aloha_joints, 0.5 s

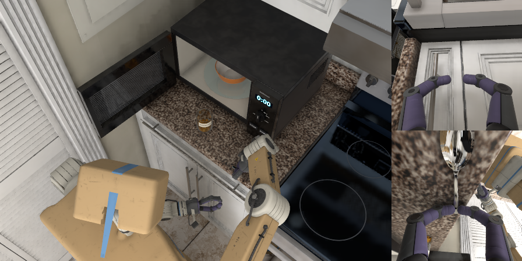R joints 110 -6 -128 55 -41 50 -25, 486 -11 916, -9 36 -93, -97 -25 0, 3, tips 0 -11 130, 0 9 130. L joints 4 8 -48 70 9 23 10, 412 -9 735, 77 -64 0, 0 0 -100, 20, tips 0 19 130, 0 -18 130. Torso joints 448. Camera -84 -377 2183, 39 39 -83, 66 -75 -4
[0.067, 0.134, -0.842, 1.227, 0.160, 0.405, 0.176, 0.16, 0.000, 0.019, 0.130, 0.000, -0.018, 0.130, 1.925, -0.097, -2.242, 0.953, -0.715, 0.865, -0.431, 0.03, 0.000, -0.011, 0.130, 0.000, 0.009, 0.130, 0.448]

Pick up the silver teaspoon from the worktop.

[0.067, 0.134, -0.842, 1.227, 0.160, 0.405, 0.176, 0.16, 0.000, 0.019, 0.130, 0.000, -0.017, 0.130, 1.959, -0.142, -2.383, 0.953, -0.605, 1.060, -0.700, 0.00, 0.000, -0.009, 0.129, 0.000, 0.006, 0.128, 0.448]
